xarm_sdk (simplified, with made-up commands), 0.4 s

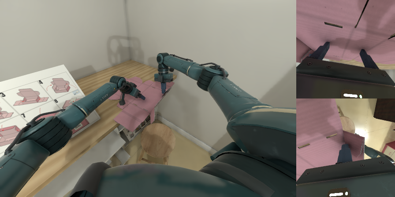R 537 -353 833, -32 6 -95, -83 -50 25, 0. L 594 -184 818, 31 -52 -79, 87 50 0, 96. Base. Head -25 42. Camera 103 -35 1243, 68 -31 -67, -42 -91 0
right.set_servo_cartesian([537.5, -353.3, 833.2, 165.4, 11.9, -62.0])
right.set_gripper_position(0)
left.set_servo_cartesian([593.7, -184.4, 818.3, 179.9, 37.4, 120.0])
left.set_gripper_position(741)
base.move(0.0, 0.0, 0.0)
head.move(-25.0, 42.0)

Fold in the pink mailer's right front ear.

right.set_servo_cartesian([563.5, -356.4, 831.4, 168.1, 10.7, -61.2])
right.set_gripper_position(309)
left.set_servo_cartesian([592.9, -185.8, 808.4, 179.7, 36.7, 119.7])
left.set_gripper_position(743)
base.move(0.0, -0.1, 0.0)
